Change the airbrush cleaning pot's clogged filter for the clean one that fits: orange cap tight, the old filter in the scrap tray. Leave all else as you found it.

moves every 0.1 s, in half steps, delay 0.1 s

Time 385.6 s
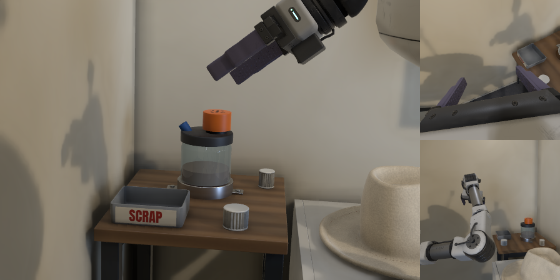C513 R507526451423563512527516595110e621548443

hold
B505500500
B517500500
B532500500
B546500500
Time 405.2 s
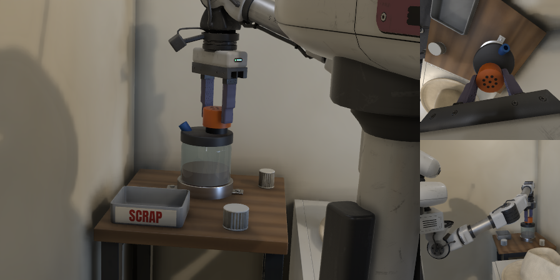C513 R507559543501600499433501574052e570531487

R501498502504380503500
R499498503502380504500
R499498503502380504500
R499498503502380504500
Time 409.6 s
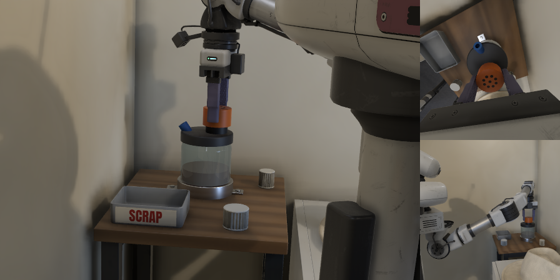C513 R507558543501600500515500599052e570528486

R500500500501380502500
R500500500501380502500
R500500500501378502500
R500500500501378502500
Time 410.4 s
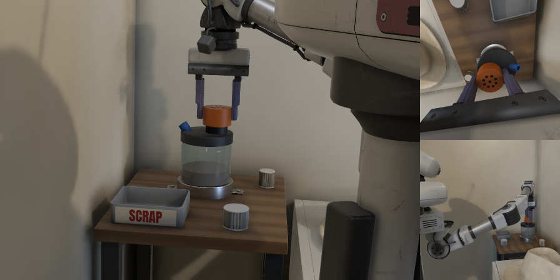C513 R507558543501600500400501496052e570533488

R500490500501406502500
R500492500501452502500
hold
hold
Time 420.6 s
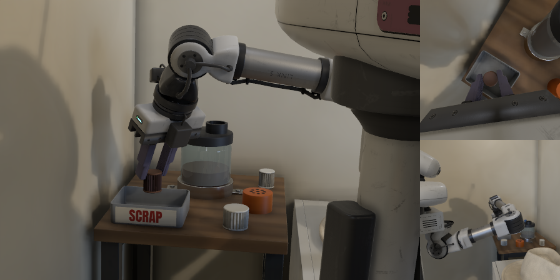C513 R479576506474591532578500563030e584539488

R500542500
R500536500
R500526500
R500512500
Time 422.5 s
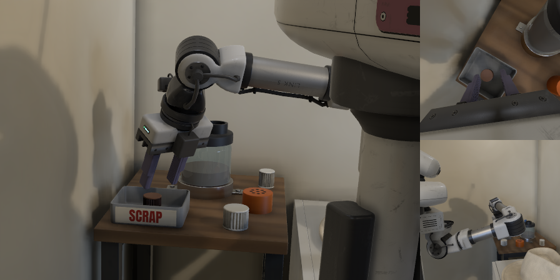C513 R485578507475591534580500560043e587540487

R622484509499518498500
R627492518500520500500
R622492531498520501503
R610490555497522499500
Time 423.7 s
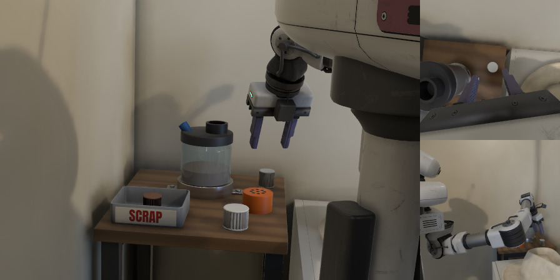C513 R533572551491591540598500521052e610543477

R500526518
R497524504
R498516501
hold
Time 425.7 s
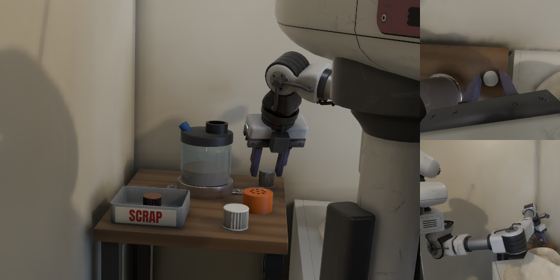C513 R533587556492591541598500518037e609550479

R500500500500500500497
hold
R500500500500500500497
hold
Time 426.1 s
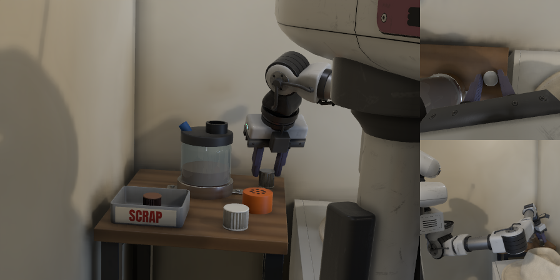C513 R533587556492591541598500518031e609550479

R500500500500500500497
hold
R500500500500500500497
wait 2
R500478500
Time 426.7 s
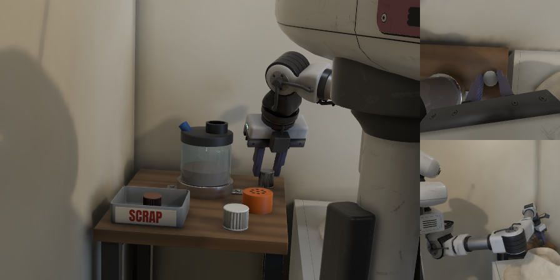C513 R533587556492591541598500518030e609550479

R500452500
R500418500500498500500
R499394498500496500500
R496380497500494500500
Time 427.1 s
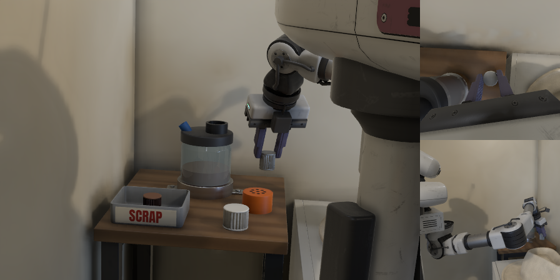C513 R533575556492591541598500519030e608545479

R489380496500494500500
R470388488500492500500
R445404478500488500500
R416438465500486500500
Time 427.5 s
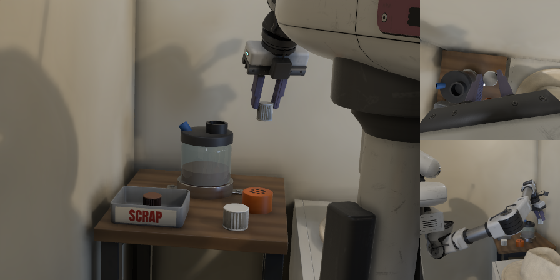C513 R528550554489591541597500525030e602533478

R399474458500484500500
R410504462500486500500
R432518471500490500500e470508517
R463526485500494500500
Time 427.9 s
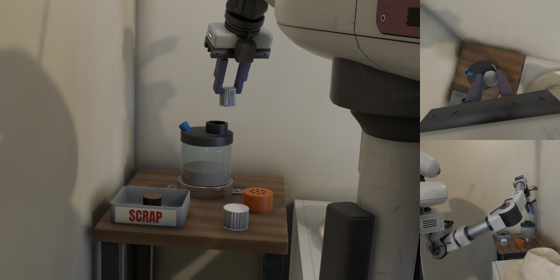C513 R510546546485591539594500535030e591528481

R486528494
R500524500
R501514502
R500508500
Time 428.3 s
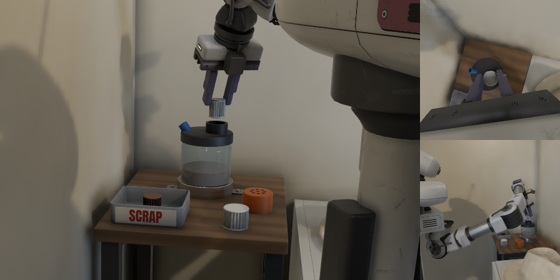C513 R507551545485591539593500536030e590531483

hold
hold
hold
R501504502
R501510502
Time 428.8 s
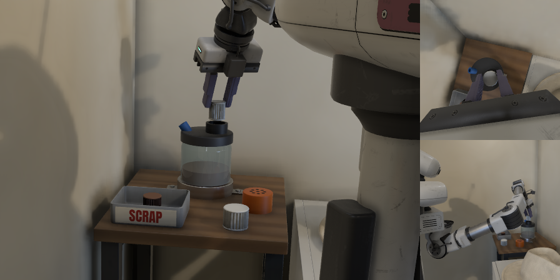C513 R506552545485591539593500536030e590531483

R500514500
R500514500
R500510500
hold
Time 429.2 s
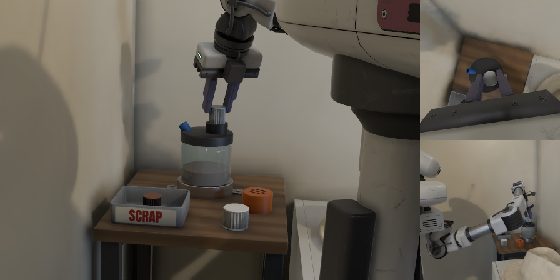C513 R507554545485591539593500536030e591532483

hold
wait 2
R500506500
R500514500
R500518500
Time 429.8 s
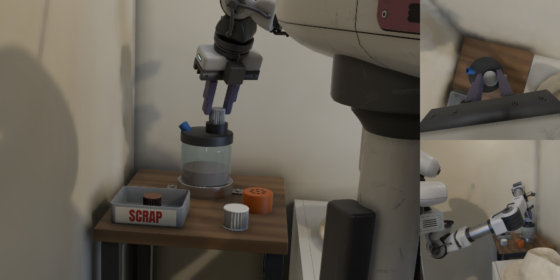C513 R507556545485591539593500536030e591533483

R500516500
R500510500
hold
hold
R500504500500500500514
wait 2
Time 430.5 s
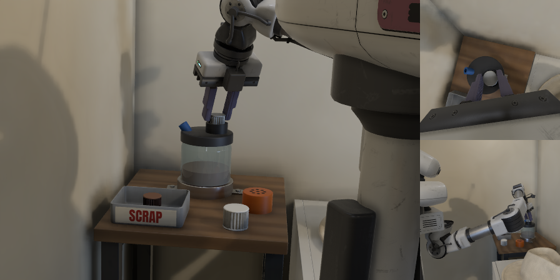C513 R506558545485591539593500536030e592534483

hold
hold
hold
R502486499500498500500
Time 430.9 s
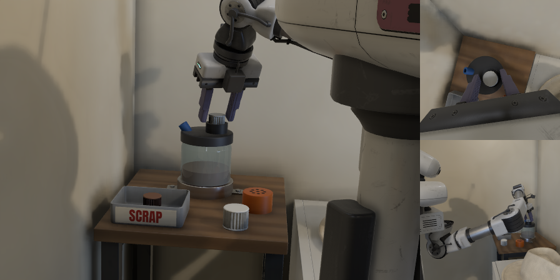C513 R506559545485591539593500536044e592534483

R500464500499496498500
R509454487498476487507
R527464464495442471500
R544484445492416461517
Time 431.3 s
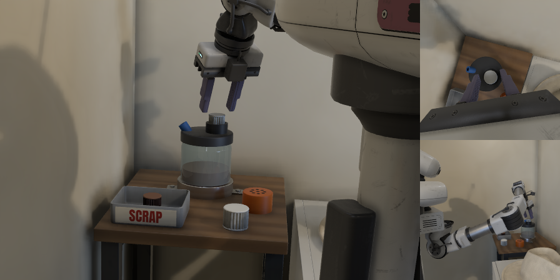C513 R507553544485591537590497543044e591531483

R552500434490402461500
R557514430486396462525e532518493
R556526428483392466500e534518492
R548550439481394471505e535516490
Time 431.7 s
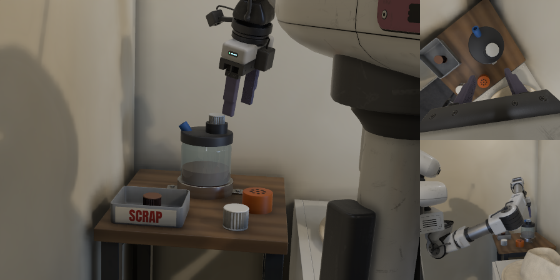C513 R518551531491597522540483590069e596531481

R538578450480402478500e532522493
R524596468481420485500e527526496
R511594486487442491500e516526501
R504576494491464495500e511512499
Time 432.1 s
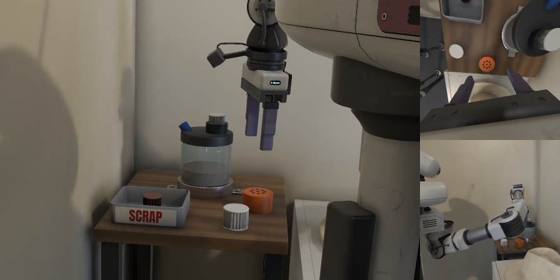C513 R525566520498600505470495595074e603536479

R501554497495480498500e505500497
R500532500497490499500
R500520500
R500510500
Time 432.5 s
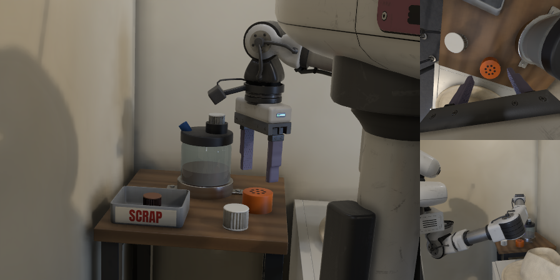C513 R526579519500600500453500588074e604537479

R500504500500500500500
hold
hold
R500512500500500500497
R500528500500500500495
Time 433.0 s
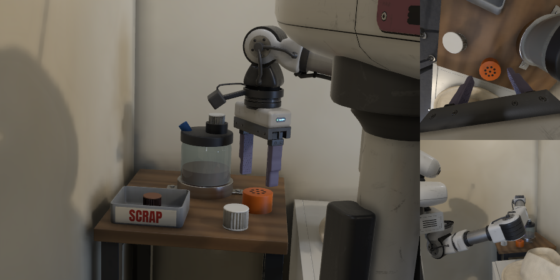C513 R526580519500600500452500588074e605538479

R500542500
R502546499
R500540500
R500532500
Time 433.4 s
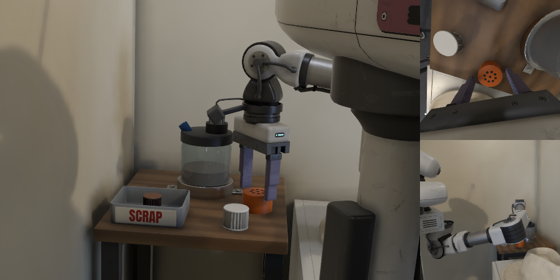C513 R526588519500600500452500588069e606542479

R500518500
hold
hold
R500500500500500500460
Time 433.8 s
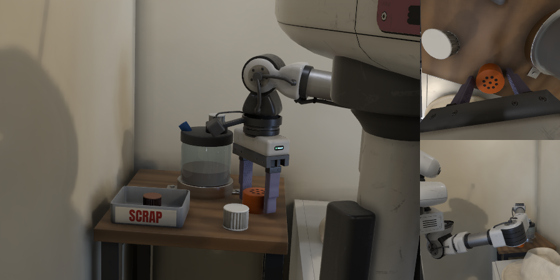C513 R526592519500600500452500588069e606544480

R500500500500500500460
R500500500500500500460
hold
R500500500500500500460
R500500500500500500460
R500500500500500500490
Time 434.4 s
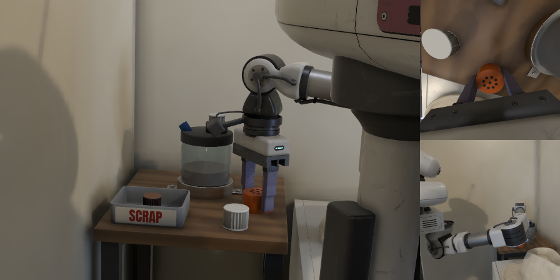C513 R526592519500600500452500588053e606544480

R500500500500500500490
R500500500500500500490
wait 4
R500480500
R500454500500498500500
R500422500500486500500
R500402500500472500500
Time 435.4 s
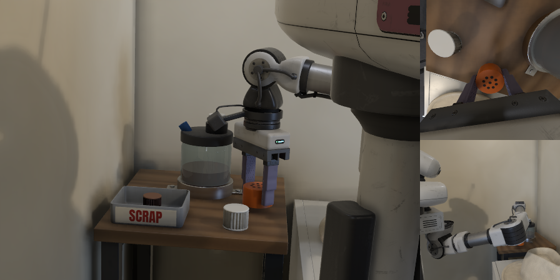C513 R526588519500600500452500588052e606542479

R499388503500460500500
R495386507500450500500
R483392520500432500500
R471408536502414499500
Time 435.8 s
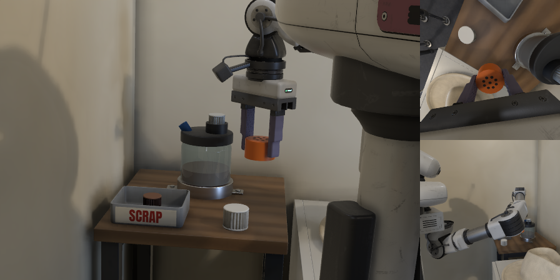C513 R526565520500600500430500571052e601533479

R459432552502402499500
R450456560502396499500e414480520
R446474567502394499500e410474513
R447482569503396501500
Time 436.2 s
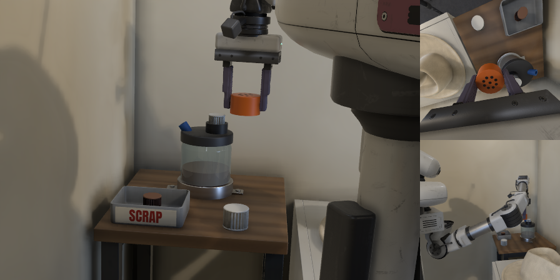C513 R518550530500600499401500511052e585529483

R452494561503406501500
R462510550503420501500
R479522530502448499500
R493526512502476499500
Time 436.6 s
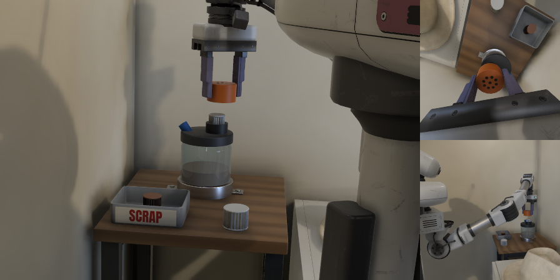C513 R508548542500600499416499445052e567528486

R499522503502492499500
R500514500
R500508500
hold
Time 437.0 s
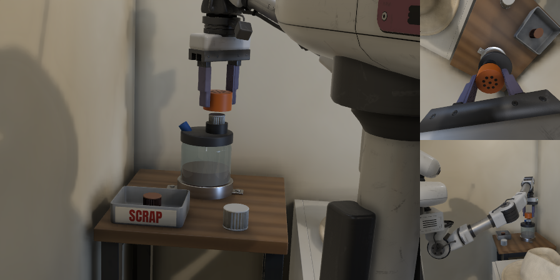C513 R507552543500600500423500436052e567530487

hold
hold
R500506500
R500516500
R500524500
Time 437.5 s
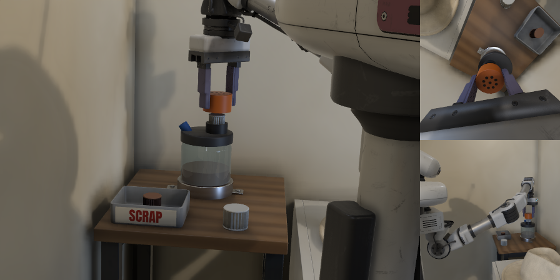C513 R507553543500600500423500436052e568531487

R500528500
R500526500
R500520500
R500510500
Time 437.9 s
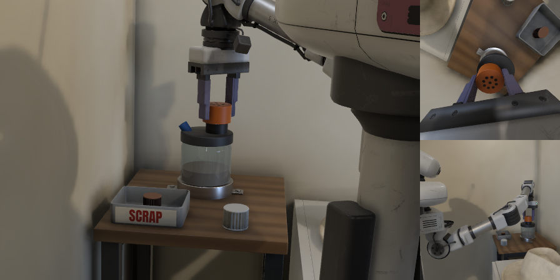C513 R507558543500600500423501436053e570533488

hold
hold
R498504501500550500500
R498504501498600501500
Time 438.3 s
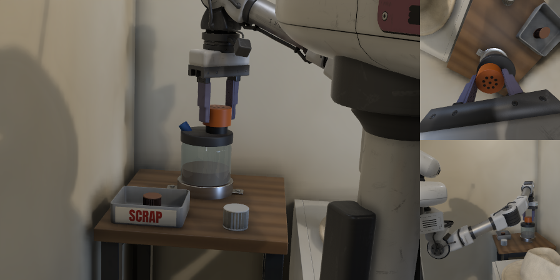C513 R507559543501600500421500439052e570534488

R500504500498622501500
R500504500500622500500
R500504500498624501500
R500504500498624501500
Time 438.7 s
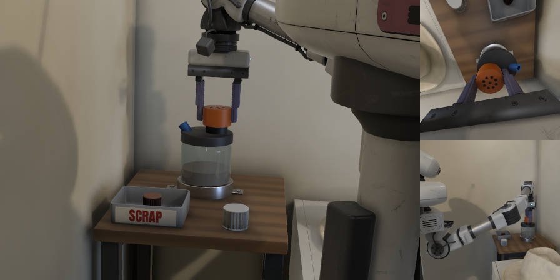C513 R507559543501600500402501521052e571532488

R500504500498624501500
R500506500498624501500
R500506500498624501500
R500506500498624501500
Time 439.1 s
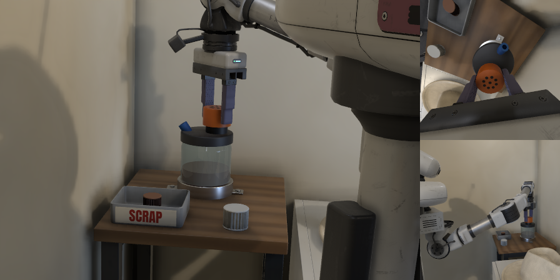C513 R507559543501600500455500589052e571530487

R500506500499624503500
R500506500499624503500
R500506500498624501500
R500506500498626501500
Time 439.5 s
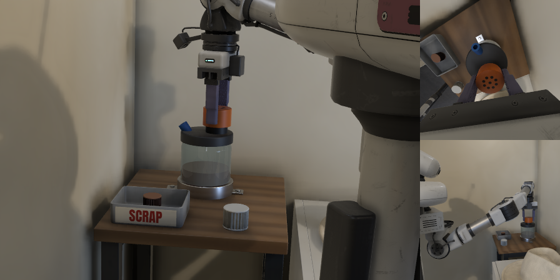C513 R507559543501600500542500591052e571527485

R500506500499626503500
R500506500499624503500
R500506500499624503500
R500506500499624503500
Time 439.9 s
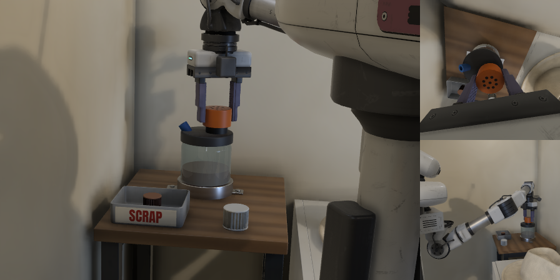C513 R507559543501600500597499524052e571524484

R500506500499624503500e505502502
R499506498499624503500
R499506498499624503500e506506504
R499506498499624503500
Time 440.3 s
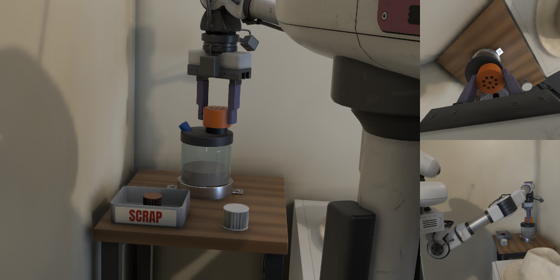C513 R507559543501600500579499439052e571522483

R500506500499624503500e504498500
R498506501499624503500
R498506501499624503500
R498506501499616503510
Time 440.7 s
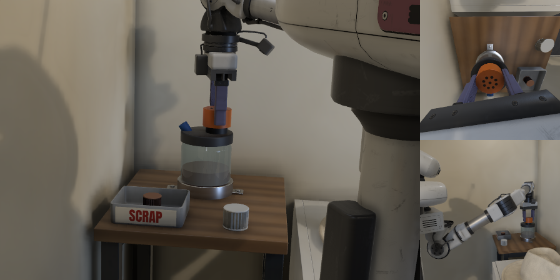C513 R507560543501600500502500400052e571521483

R498506501499574503500
R498504501501530502500
hold
R500502500
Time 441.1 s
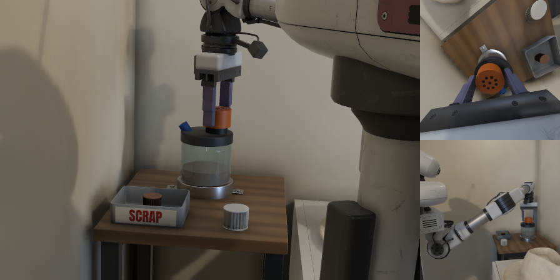C513 R507560543501600500458501409062e570519481

hold
R500498500498492501500
R498494501500450500500
R498490501500404500500
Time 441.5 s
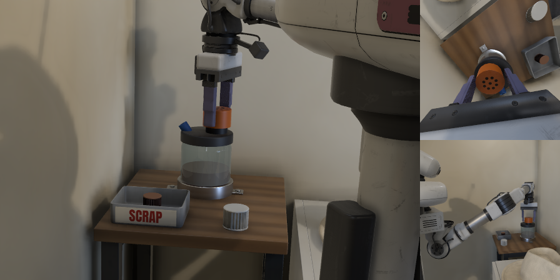C513 R507560543500600500464500407062e571519481

R500492500500382500500
R500498500502378499500
R500500500502378499500
R500500500500378500500
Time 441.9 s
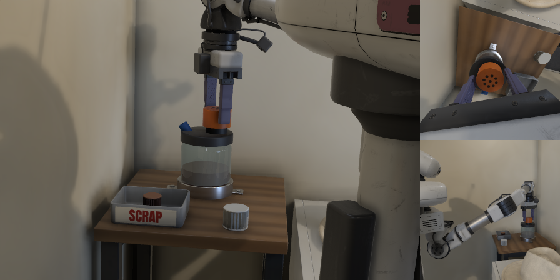C513 R507559543500600500546500411062e570522483

R500500500500378500500
R500502500503376501500
R500502500503376501500
R503500501500378500500
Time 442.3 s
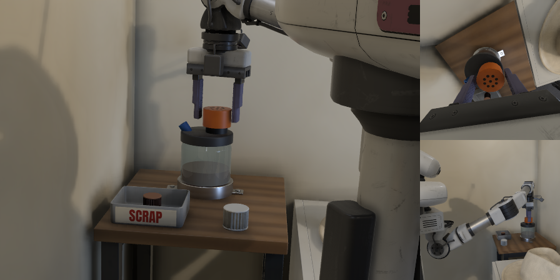C513 R507559543500600500598500481062e571526485

R500500500500378500500
R500500500502378499500
R500500500502378499500
R500500500500376500500
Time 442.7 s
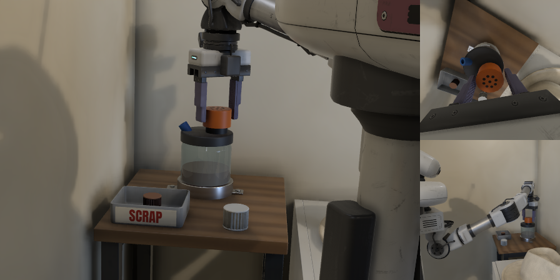C513 R507559543500600500576500565062e571529486

R500500500500376500500
R500500500500378500500
R500500500502378499500
R500500500501378502500
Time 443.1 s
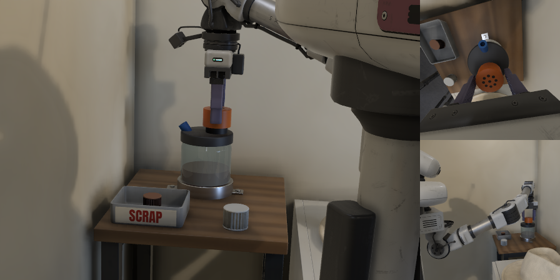C513 R507559543500600500497500600062e570531487

R500500500500378500500
R500500500502378499500
R497500499502376499500
R500500500500376500500
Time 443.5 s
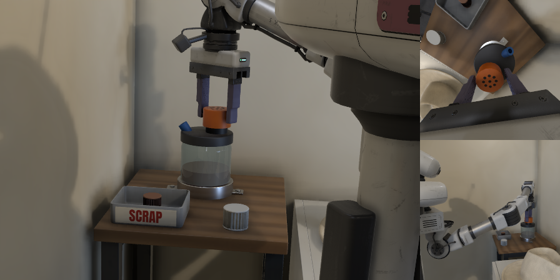C513 R507559543500600500420500560062e570533488

R500500500500376500500e500502500
R500500500500378500500e502488495
R500500500500378500500
R500500500502386499460
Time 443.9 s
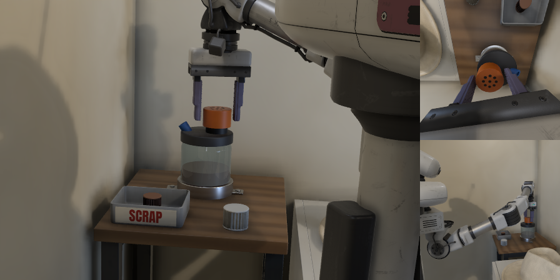C513 R507559543500600500403500475062e570533488

R500502500500426500460
R501500502500472500460
R500500500500496500460
R500500500500500500490
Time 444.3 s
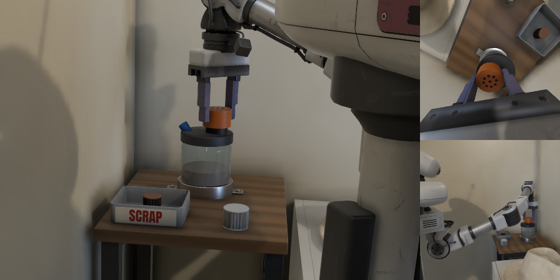C513 R507559543500600500423500436053e570534488

R500500500500502500490
R500500500500510500490
R500500500500550500500
R500500500500594500500
R500500500500618500500
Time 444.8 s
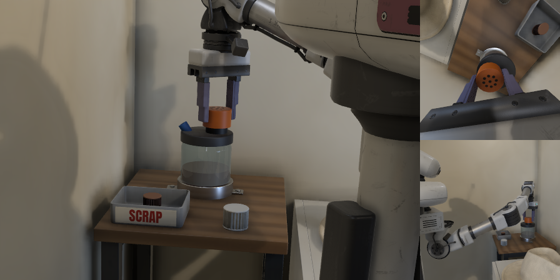C513 R507559543500600500415500448053e570533488

R500500500500622500500
R500500500498622501500
R500500500498622501500
R500500500498624501500
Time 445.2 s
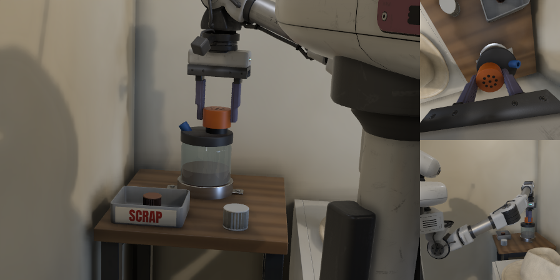C513 R507559543500600500405500532053e571531487

R500500500498624501500
R500500500498624501500
R500500500498622501500
R498500501498622501500
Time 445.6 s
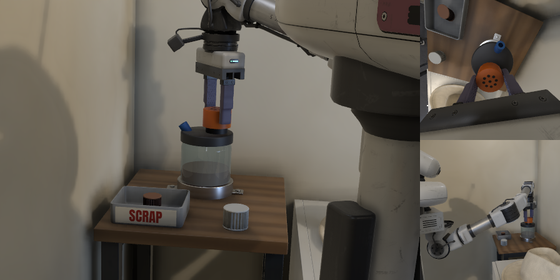C513 R507559543501600500466500594053e571529486

R498500501498622501500
R498500501499624503500
R498500501499624503500
R498500501499622503500
